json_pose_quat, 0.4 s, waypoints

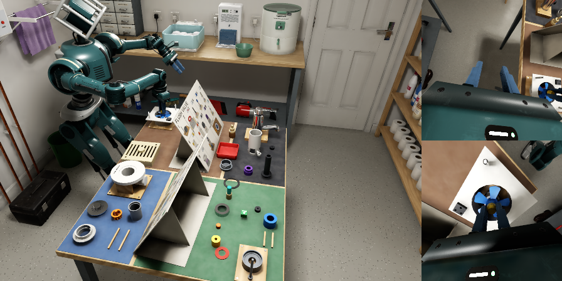R 451 -37 86, -1 0 -100, -79 62 1, 20. L 487 245 208, 66 -3 -75, -5 -100 0, 41. Base. Camera 1012 -1460 957, -16 80 -58, 98 20 0
{"right": {"position": [0.451, -0.037, 0.086], "rotation": [0.004, 0.436, -0.900, -0.001], "gripper": 0.020}, "left": {"position": [0.487, 0.245, 0.208], "rotation": [0.008, 0.936, -0.024, 0.352], "gripper": 0.041}, "base": [0.000, 0.000, 0.000]}

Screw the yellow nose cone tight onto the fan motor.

{"right": {"position": [0.449, -0.036, 0.083], "rotation": [0.004, 0.436, -0.900, 0.003], "gripper": 0.000}, "left": {"position": [0.488, 0.245, 0.208]}}
